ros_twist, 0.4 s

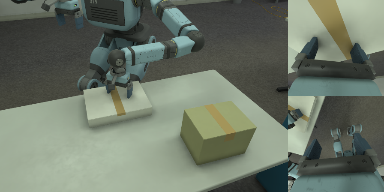R 534 95 325, 0 0 -100, 0 -100 0, 94. L 587 366 62, 0 0 -100, 8 -100 0, 94. Camera 1268 813 655, -72 -34 -61, -43 90 1

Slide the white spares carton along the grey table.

right_twist: {linear: {x: 0.000, y: 0.000, z: 0.000}, angular: {x: 0.00, y: 0.00, z: 0.00}}
right_gripper: {position: 0.094}
left_twist: {linear: {x: -0.038, y: -0.007, z: 0.123}, angular: {x: 0.00, y: 0.00, z: 0.00}}
left_gripper: {position: 0.094}
